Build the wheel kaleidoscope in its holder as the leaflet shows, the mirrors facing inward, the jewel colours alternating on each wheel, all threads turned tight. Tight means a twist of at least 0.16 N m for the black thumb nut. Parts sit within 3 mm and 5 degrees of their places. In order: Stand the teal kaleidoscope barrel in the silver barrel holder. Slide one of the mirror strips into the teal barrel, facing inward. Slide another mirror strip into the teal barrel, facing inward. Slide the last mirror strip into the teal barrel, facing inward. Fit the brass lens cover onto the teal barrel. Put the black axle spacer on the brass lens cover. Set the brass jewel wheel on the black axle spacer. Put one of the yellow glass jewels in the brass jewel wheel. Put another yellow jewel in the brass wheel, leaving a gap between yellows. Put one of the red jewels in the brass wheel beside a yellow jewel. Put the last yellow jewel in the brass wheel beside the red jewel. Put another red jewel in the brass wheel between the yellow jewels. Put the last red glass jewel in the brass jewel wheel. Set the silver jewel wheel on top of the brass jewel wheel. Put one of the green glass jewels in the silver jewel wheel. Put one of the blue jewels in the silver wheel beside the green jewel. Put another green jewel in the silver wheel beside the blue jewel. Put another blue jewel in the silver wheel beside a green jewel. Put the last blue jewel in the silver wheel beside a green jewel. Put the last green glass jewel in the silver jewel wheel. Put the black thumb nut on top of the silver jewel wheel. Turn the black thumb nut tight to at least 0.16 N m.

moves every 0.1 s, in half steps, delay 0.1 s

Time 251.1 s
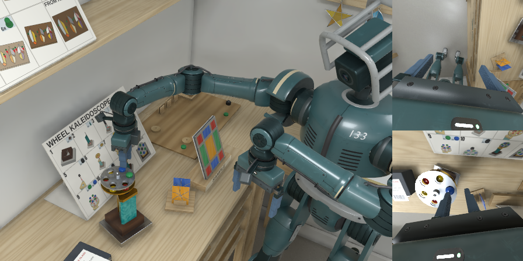C536 R463730520500600499519501598033e510687573 L553704453501600500431500573110e614665412

R557504609500464498500
R557512609500464498500
R558522607500464500500
R558532607500464498500
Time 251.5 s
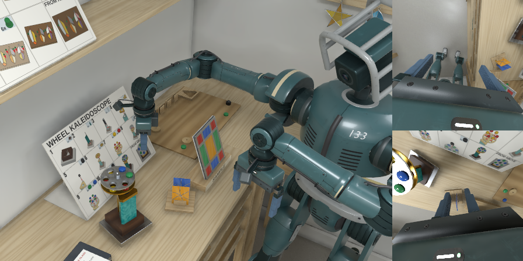C536 R476732543499600499492501600033e522685597 L553704453501600500431500573110e614665412

R554538604500466498500e580478578
R553546600500466498500
R552554597500468500500
R551558595500468500500
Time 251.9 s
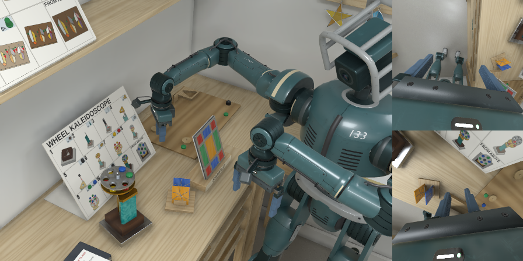C536 R488741566499600499466501594033e540679615 L553704453501600500431500573110e614665412

R549562595500468498500e570482534
R547570592500470498500e562486526
R546572588500472500500e555488520
R543572583502472500500e546492515
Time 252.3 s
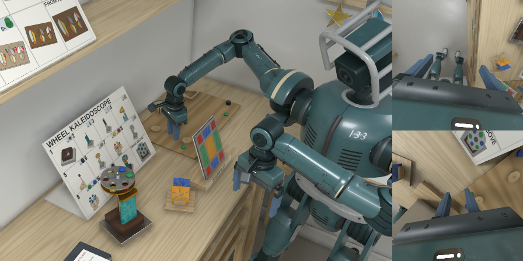C536 R499756586500600499446501584033e556675623 L553704453501600500431500573110e614665412

R539570574502474500500
R532562562500480500500
R524552545500486500500
R513538524500492500500
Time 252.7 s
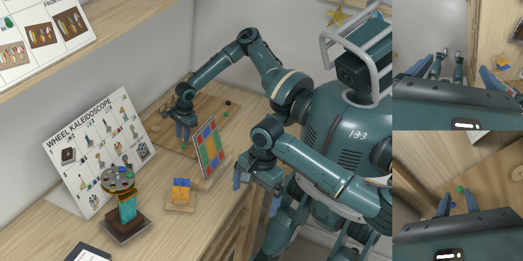C536 R507771601499600499432500574033e564673625 L553704453501600500431500573110e614665412

R504526507
R500512500
R500504500
hold
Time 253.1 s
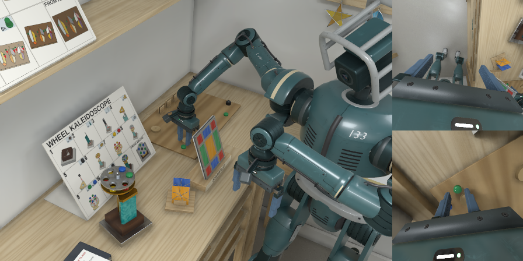C536 R508776603499600499431500572033e563674625 L553704453501600500431500573110e614665412

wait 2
R500512500
R500524500
R498526500
R498520500e488510497
